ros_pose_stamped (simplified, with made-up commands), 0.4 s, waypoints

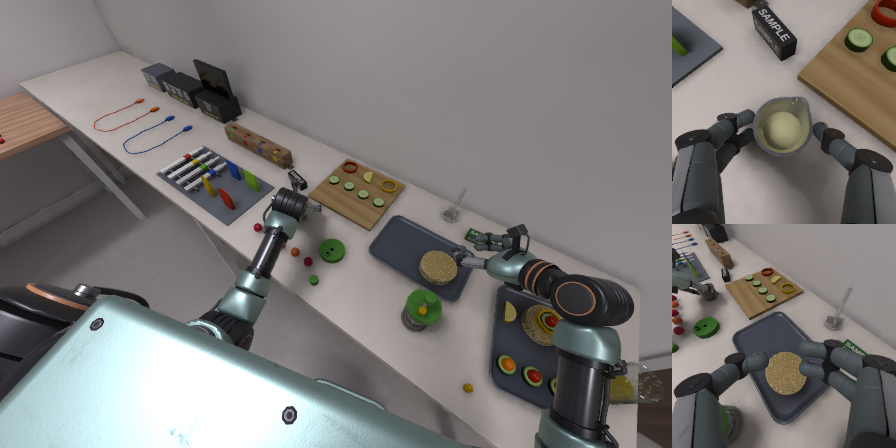R 523 -148 184, 62 53 -57, 65 -76 0, 29, tips 0 -24 130, 12 22 131, -12 22 131. L 599 321 35, 56 24 -79, 38 -93 -1, 63, tips 0 41 146, 12 -40 147, -12 -40 147. Base. Head 20 53. Camera 123 25 684, 57 21 -80, 34 -94 0
right_pose: {position: {x: 0.5234, y: -0.1479, z: 0.1844}, orientation: {x: -0.833, y: -0.305, z: -0.433, w: 0.160}}
right_gripper: {position: 0.0290}
right_thumb: {thumb_x: 0.0000, thumb_y: -0.0237, thumb_z: 0.1299}
right_index: {index_x: 0.0115, index_y: 0.0224, index_z: 0.1308}
right_middle: {middle_x: -0.0115, middle_y: 0.0224, middle_z: 0.1308}
left_pose: {position: {x: 0.5986, y: 0.3209, z: 0.0352}, orientation: {x: -0.929, y: -0.182, z: -0.317, w: 0.065}}
left_gripper: {position: 0.0634}
left_thumb: {thumb_x: 0.0000, thumb_y: 0.0408, thumb_z: 0.1456}
left_index: {index_x: 0.0115, index_y: -0.0398, index_z: 0.1468}
left_middle: {middle_x: -0.0115, middle_y: -0.0397, middle_z: 0.1467}
base: {forward: 0.0000, left: 0.0000, turn_left: 0.000}
head: {pan: 0.350, tilt: 0.923}

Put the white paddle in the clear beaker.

right_pose: {position: {x: 0.5268, y: -0.1484, z: 0.1831}, orientation: {x: -0.829, y: -0.305, z: -0.439, w: 0.163}}
right_gripper: {position: 0.0286}
right_thumb: {thumb_x: 0.0000, thumb_y: -0.0235, thumb_z: 0.1298}
right_index: {index_x: 0.0115, index_y: 0.0227, index_z: 0.1308}
right_middle: {middle_x: -0.0115, middle_y: 0.0227, middle_z: 0.1308}
left_pose: {position: {x: 0.5967, y: 0.3200, z: 0.0382}, orientation: {x: -0.929, y: -0.182, z: -0.317, w: 0.065}}
left_gripper: {position: 0.0666}
left_thumb: {thumb_x: 0.0000, thumb_y: 0.0450, thumb_z: 0.1457}
left_index: {index_x: 0.0115, index_y: -0.0439, index_z: 0.1468}
left_middle: {middle_x: -0.0115, middle_y: -0.0438, middle_z: 0.1467}
base: {forward: -0.0001, left: -0.0002, turn_left: 0.000}
head: {pan: 0.351, tilt: 0.923}
